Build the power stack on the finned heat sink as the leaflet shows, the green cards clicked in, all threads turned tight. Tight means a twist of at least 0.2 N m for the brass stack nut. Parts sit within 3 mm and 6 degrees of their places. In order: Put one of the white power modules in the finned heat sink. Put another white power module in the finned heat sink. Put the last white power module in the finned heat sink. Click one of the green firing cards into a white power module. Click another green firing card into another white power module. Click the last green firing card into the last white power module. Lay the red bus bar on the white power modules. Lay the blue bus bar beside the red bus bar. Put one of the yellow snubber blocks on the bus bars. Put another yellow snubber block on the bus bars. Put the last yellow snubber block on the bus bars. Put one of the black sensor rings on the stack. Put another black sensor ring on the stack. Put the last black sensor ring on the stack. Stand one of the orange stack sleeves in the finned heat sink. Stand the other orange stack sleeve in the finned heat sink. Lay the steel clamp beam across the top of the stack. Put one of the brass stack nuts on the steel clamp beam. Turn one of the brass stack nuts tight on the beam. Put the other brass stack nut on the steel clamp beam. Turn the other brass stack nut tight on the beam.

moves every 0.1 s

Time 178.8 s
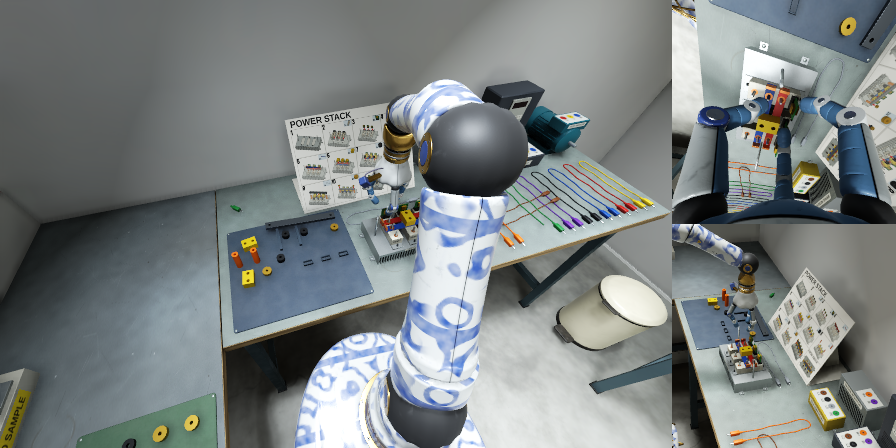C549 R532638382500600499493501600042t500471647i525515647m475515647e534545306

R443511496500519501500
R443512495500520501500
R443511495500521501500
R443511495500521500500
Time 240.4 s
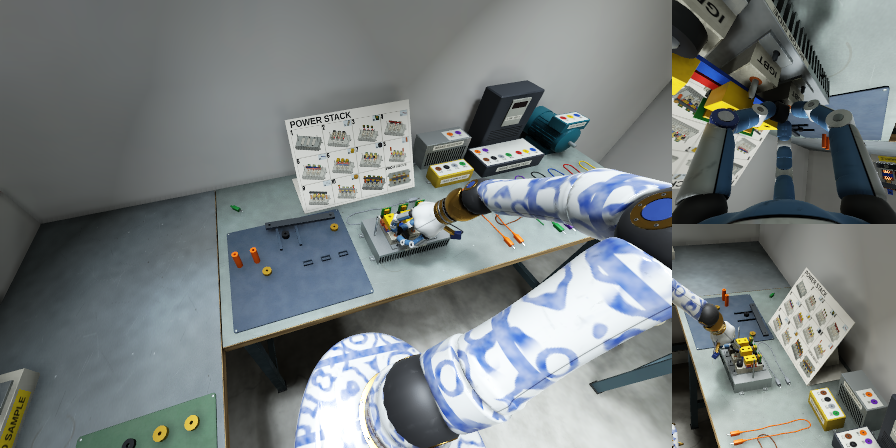C549 R545655371452582530433488426018t500481646i515509646m488508646e581554287

Ri495497498m503497498
Rt500502499i498499499
Rt500503499
Ri498499499
hold
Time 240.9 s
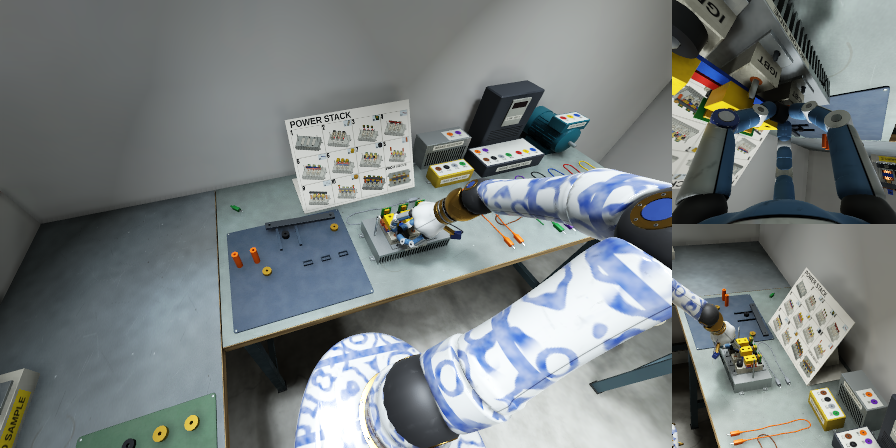C549 R545655371452582530433488426016t500482646i513508645m487508646e581554287

hold
R501497499e502501497
R502495498e503501495
R503494497e503501494
R503495498e503501494
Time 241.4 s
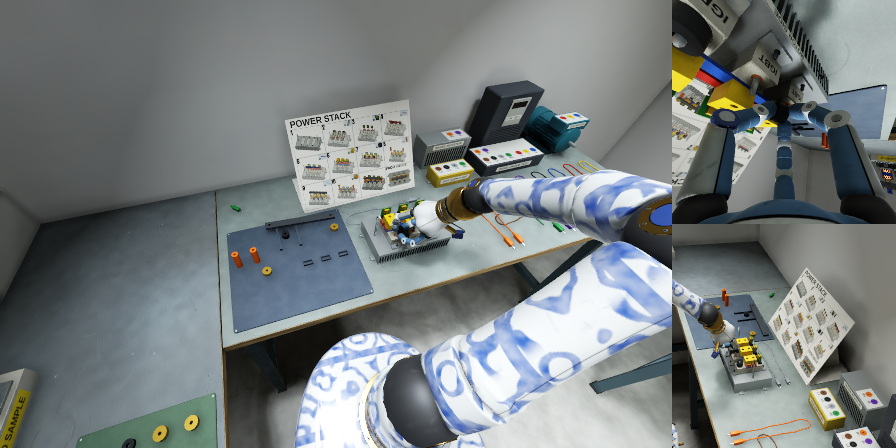C549 R545653370452582530433488426016t500482646i513508645m488508646e582554286

R502497499e502501497
Re501501499
hold
hold
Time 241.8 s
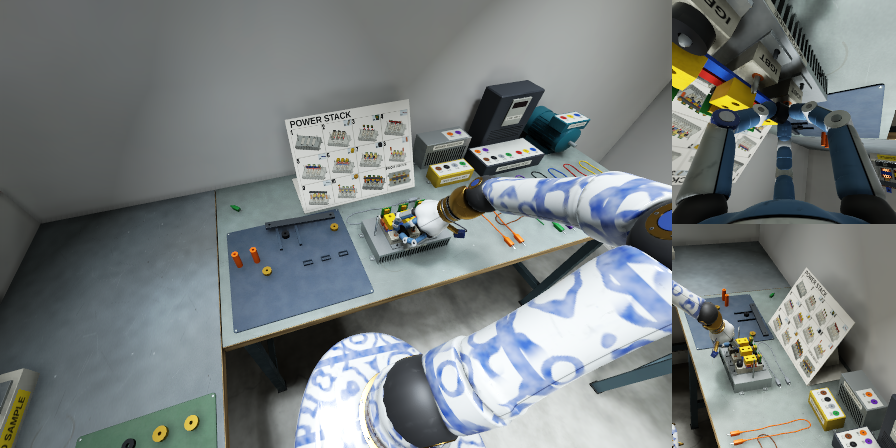C549 R546652370452582530433488426016t500482646i513508645m488508646e582554285

hold
R502494498
R503488496499501499500e498496490
R497483491498507498500e486486483
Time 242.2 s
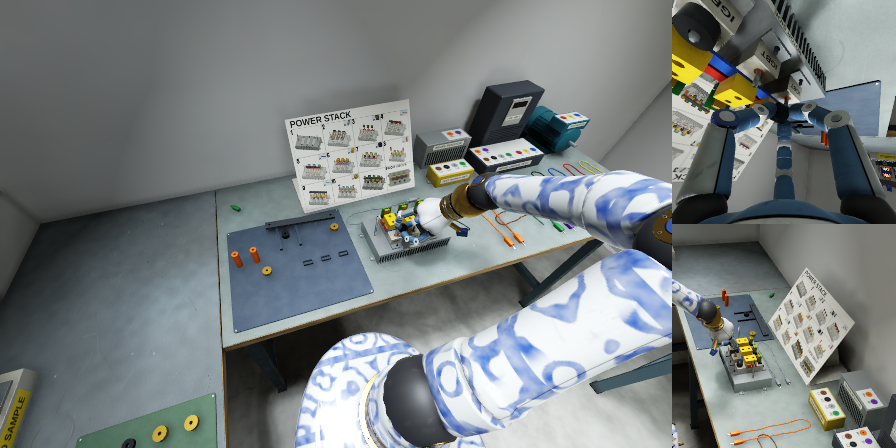C549 R547649369453583530432488428015t500482646i512508645m488508646e582553283

R487482486497515497500e467474480
R476487484496521495500t500504498i498499499
R471494484495524495500
R471499487494525495500t500505498i497499499m503497499
